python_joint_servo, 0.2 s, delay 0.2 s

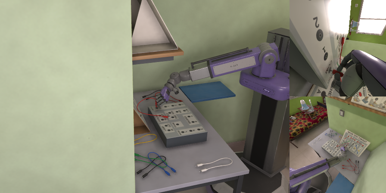R joints 43 71 103 68 -52 -158, 638 -357 891, 69 -40 -60, 50 87 0, 0, tips 18 38 104, 19 57 104, 7 32 70, -8 29 64, -17 31 56. Torso joints 714. Base. Camera 1789 1082 1928, -53 -71 -47, -80 60 0
arm.servo_j([0.755, 1.240, 0.103, 1.184, -0.912, -2.757])
arm.gripper.move(0.000)
arm.move_thumb(0.018, 0.038, 0.104)
arm.move_index(0.019, 0.057, 0.104)
arm.move_middle(0.007, 0.032, 0.070)
arm.move_ring(-0.008, 0.029, 0.064)
arm.move_little(-0.017, 0.031, 0.056)
torso.move(0.714)
base.move(0.000, 0.000, 0.000)

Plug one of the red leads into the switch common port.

arm.servo_j([0.754, 1.233, 0.102, 1.187, -0.910, -2.763])
arm.move_thumb(0.022, 0.056, 0.088)
arm.move_index(0.023, 0.042, 0.094)
arm.move_middle(0.007, 0.032, 0.069)
arm.move_ring(-0.009, 0.029, 0.063)
arm.move_little(-0.017, 0.031, 0.057)
